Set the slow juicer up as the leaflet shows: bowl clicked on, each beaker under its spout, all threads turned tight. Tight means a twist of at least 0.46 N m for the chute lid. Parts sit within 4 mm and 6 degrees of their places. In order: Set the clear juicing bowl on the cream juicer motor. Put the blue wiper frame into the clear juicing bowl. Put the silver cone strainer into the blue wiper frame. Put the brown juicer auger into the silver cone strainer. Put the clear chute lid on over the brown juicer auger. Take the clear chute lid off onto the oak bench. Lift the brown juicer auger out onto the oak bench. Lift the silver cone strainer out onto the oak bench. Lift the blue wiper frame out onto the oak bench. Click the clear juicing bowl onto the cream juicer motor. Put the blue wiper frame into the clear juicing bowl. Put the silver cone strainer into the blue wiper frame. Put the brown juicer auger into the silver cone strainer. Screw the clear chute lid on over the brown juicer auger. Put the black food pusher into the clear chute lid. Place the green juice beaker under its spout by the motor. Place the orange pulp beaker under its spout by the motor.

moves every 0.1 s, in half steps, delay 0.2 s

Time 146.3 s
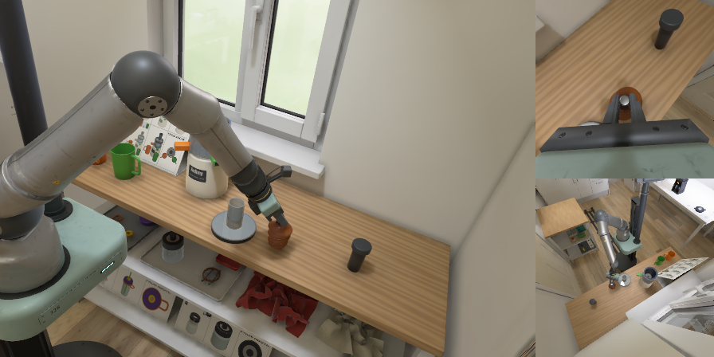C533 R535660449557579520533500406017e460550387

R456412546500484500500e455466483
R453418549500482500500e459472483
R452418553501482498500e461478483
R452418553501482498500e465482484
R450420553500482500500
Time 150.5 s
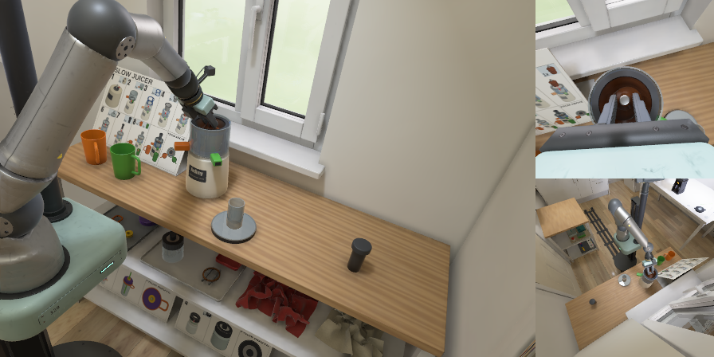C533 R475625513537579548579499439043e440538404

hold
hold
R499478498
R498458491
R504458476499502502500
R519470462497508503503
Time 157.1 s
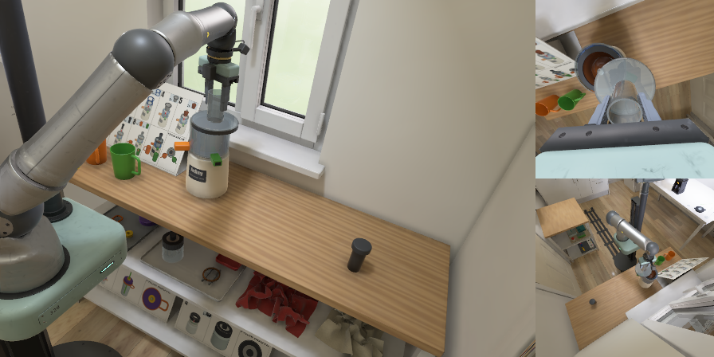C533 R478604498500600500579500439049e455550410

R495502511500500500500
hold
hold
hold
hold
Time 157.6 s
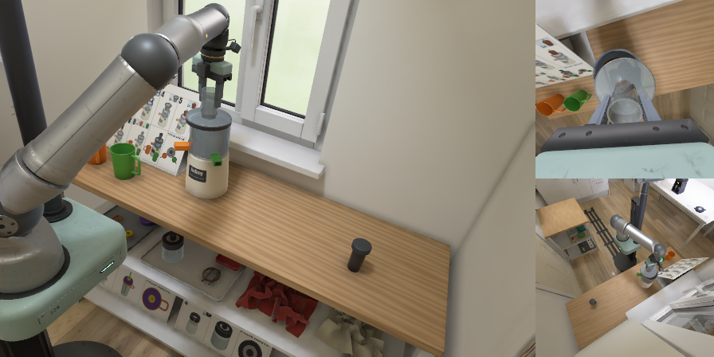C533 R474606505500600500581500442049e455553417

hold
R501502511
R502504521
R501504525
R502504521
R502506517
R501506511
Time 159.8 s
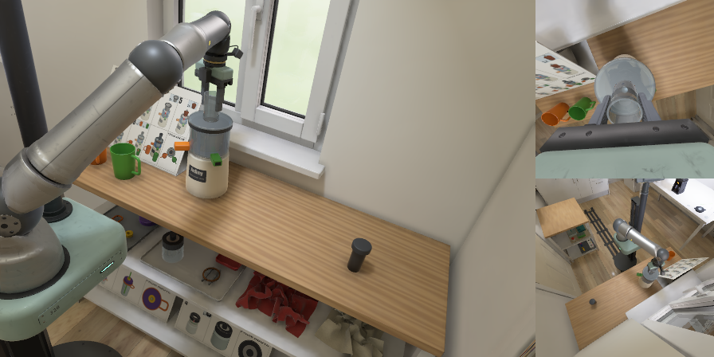C533 R474611512500600500578500437049e456557423

R500504500500570500500
R500504500500572500500e492492500
R500504500500572500500
R501504498500570500500
R500504500500568500500
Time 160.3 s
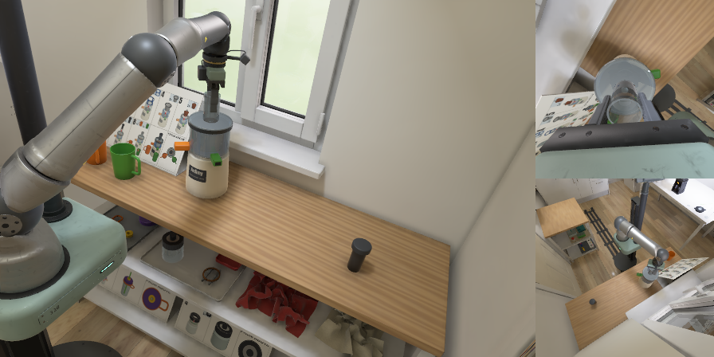C533 R474611512500600500521500402049e453554424

R500504500500562500500
R500504500500556500500
R500504500500546500500
R500502500500536500500
R500502500500526500500
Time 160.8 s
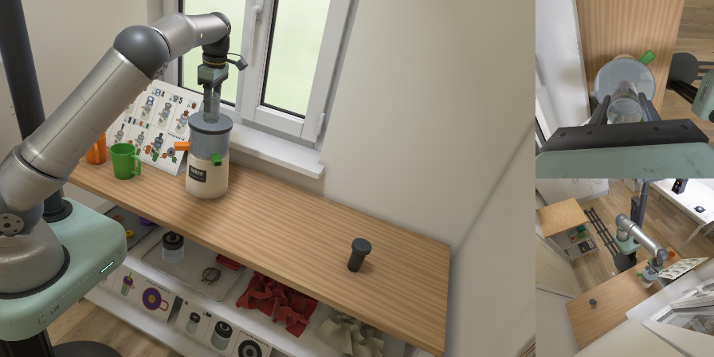C533 R474612512500600500464500407049e449552425

R500502500500518500500
R500502500500512500500
R500502500500508500500
R500502500500506500500
hold
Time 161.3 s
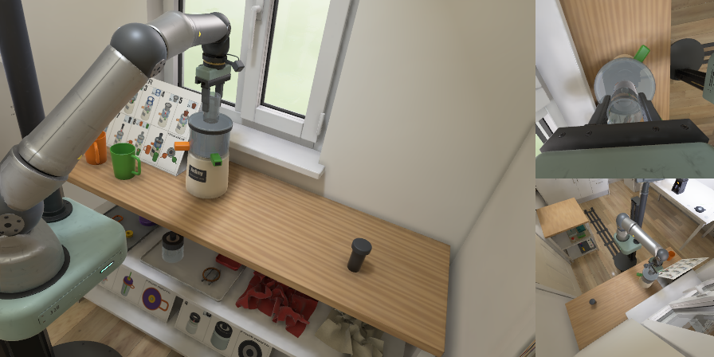C533 R474612512500600500448500414049e448551425

hold
hold
R500502500500504500500
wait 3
R500502500500504500500
hold
R500502500500504500500
hold
R500502500500504500500
hold
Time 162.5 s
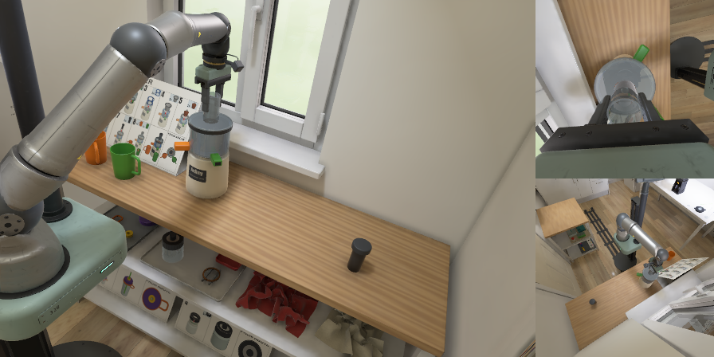C533 R474612512500600500446500416049e447551425

hold
hold
R500502500500504500500
hold
R500502500500504500500
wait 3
R500502500500504500500
hold
R500502500500504500500
hold
hold
R500502500500504500500
hold
R500502500500504500500
hold
hold
R500502500500504500500
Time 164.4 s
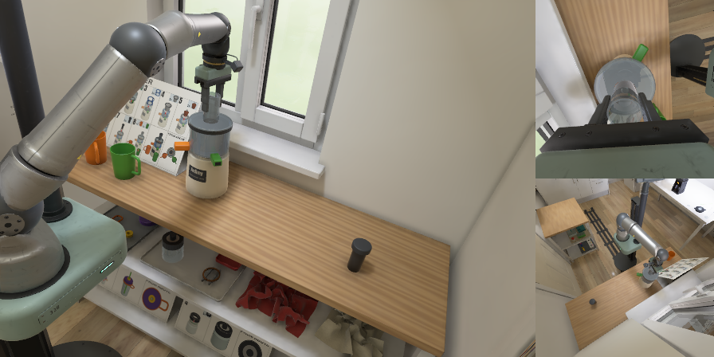C533 R474612512500600500444500417049e447551425

hold
R500502500500504500500
hold
hold
R500502500500504500500
hold
R500502500500504500500
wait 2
R500502500500504500500
hold
R500502500500504500500
hold
R500502500500504500500
hold
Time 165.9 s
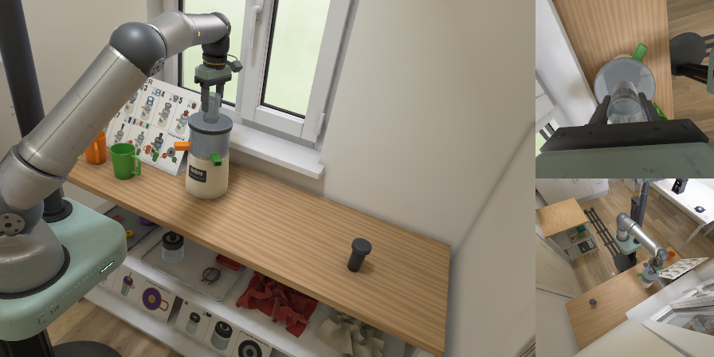C533 R474612512500600500442500419049e447551425

hold
R500502500500504500500
hold
R500502500500506500500
hold
hold
R500502500500506500531
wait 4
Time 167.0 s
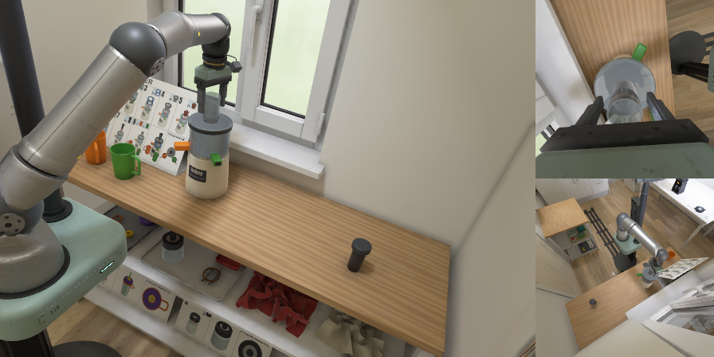C533 R474612512500600500440500420080e447551425

hold
R503484497
R508472492
R524488480500498500500
R545516465499496498500
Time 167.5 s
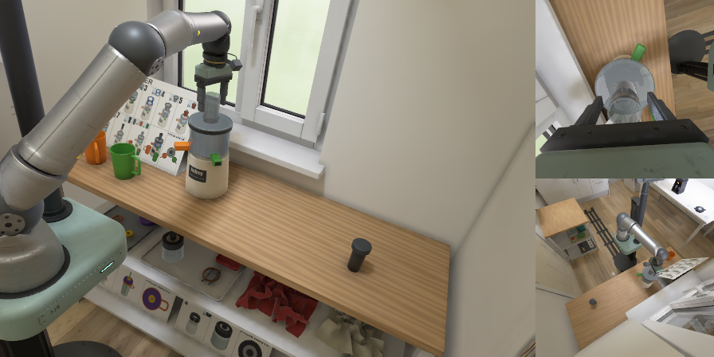C533 R475610511500600500439500421080e447550425

R566532450495492495500
R574538441492488492500
R577540440491484487500
R578540441492482485500
R579538439492480483500
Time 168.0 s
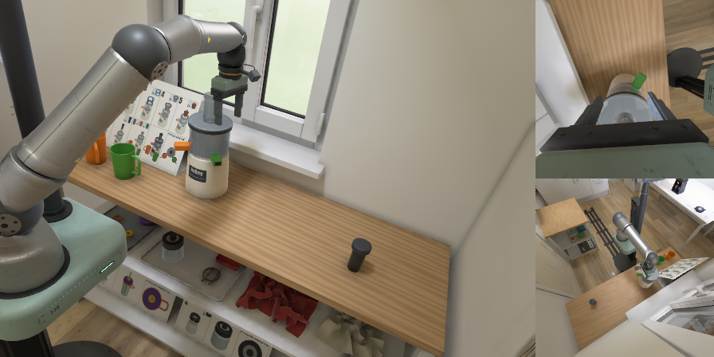C533 R490616499505600496445500417080e450550420

R581538439492480483503
R581536439492482483500
R582536442492482483500
R580536441492480483500e521508470
R580534441495480482500
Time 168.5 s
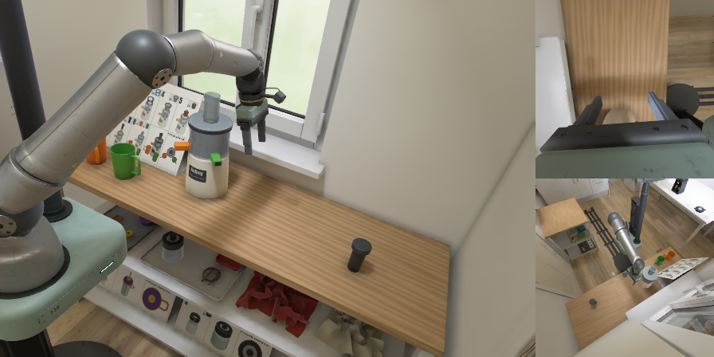C533 R513627482522597491461500408083e454550412

R584534442495480480500
R582532444495480482500
R582534444496480482500
R582534444499482481503
R581532445499482481500
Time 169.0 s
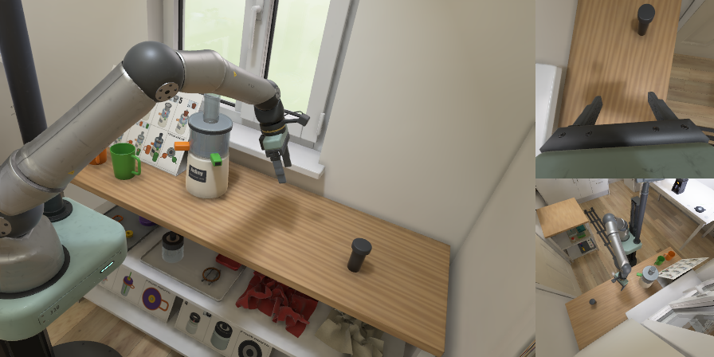C533 R536636466539592492480500402083e460553404

R581534445497480481500
R581534445499480481500
R583534446501480482500
R583534446501480482500
R583534448501482482500
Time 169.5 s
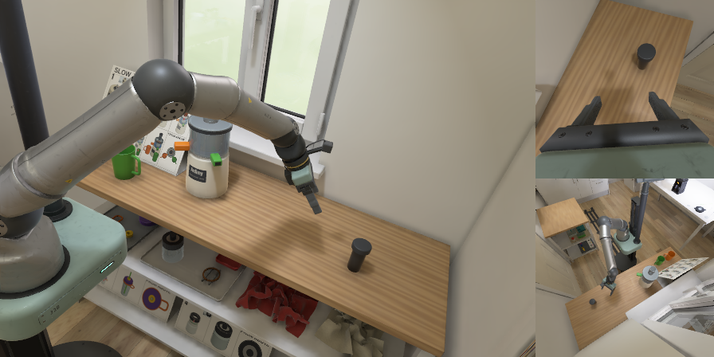C533 R559646451555583499499500400086e465557397

R580534449502484484500e534542468
R580536451504488486500
R568532456502492492500
R552524469501496496500
R530514481
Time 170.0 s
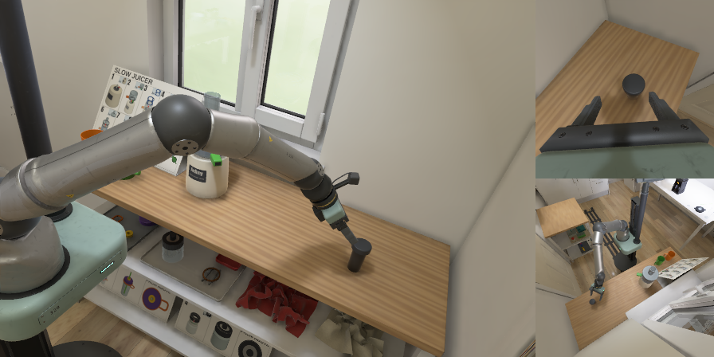C533 R581656436566575509514500401086e474568388

R512506495
R502498501
hold
hold
R512514501
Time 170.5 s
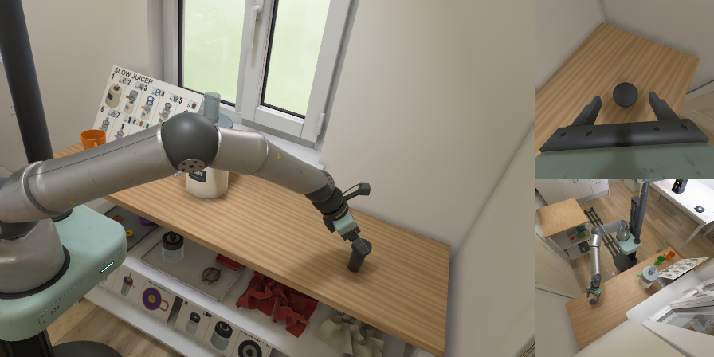C533 R586658433566574510515500401086e478574386

R524528502
R524534504
R520526503
R512516501
R504506501500500500460
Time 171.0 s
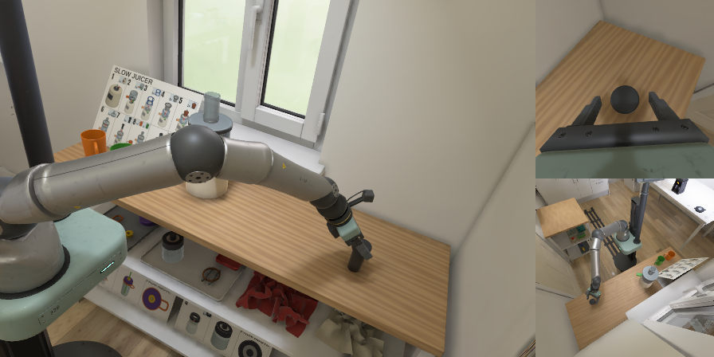C533 R590663433566574510515500401086e481580387

R501500502499500498460
R502502501500500500465
R500502500500500500500
hold
hold
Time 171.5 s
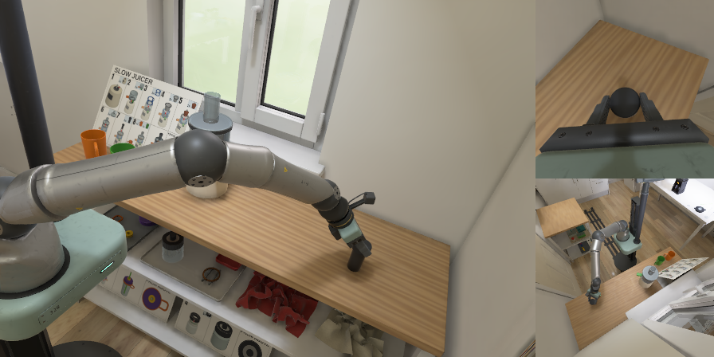C533 R592665434567574510515500401053e482582388

hold
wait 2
R495474503
R487444509500498500500
R469422521500496500500
R451418534500492500500
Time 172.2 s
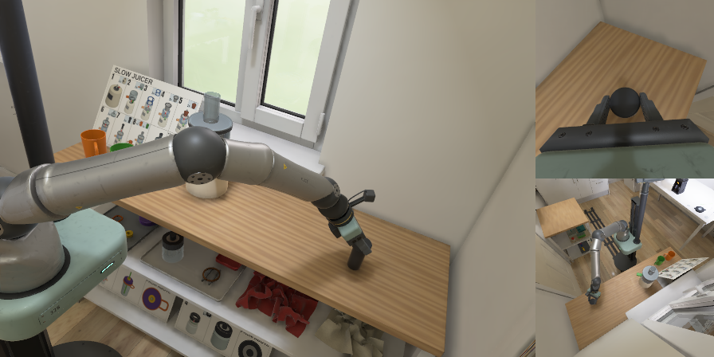C533 R591661434567574510515500401053e482581388

R439420541500488500500
R434426544499486502500
R433430546499486502500
R431432549500484500500e461450485
R428434551500482500500e459454485
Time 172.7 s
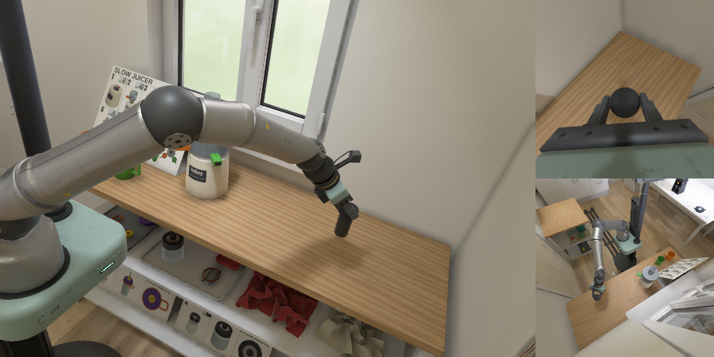C533 R576640444566574516525500403053e471563386

R429434547500484500500
R428434551499484502500
R428434551499482502500
R428436551502482501500
R426438550502484501500
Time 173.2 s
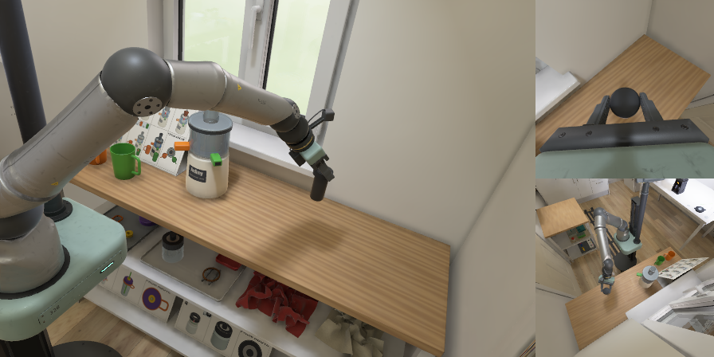C533 R556621458562574526540500408053e459550383

R426438550500484500500
R426438550500484500500
R424440552500482500500
R426440552500482500500
R424442552499484502500
